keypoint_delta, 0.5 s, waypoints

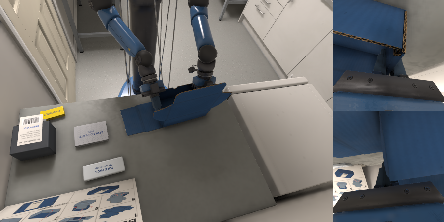R 50 696 422, 34 56 -76, 91 0 41, 2. L 257 721 504, 9 87 -48, 93 9 35, 16. Base. Camera 756, 10 85 52, 99 -12 0

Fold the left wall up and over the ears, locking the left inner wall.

R500507499503504503495504499 L495507496501499501531505512 B500500500
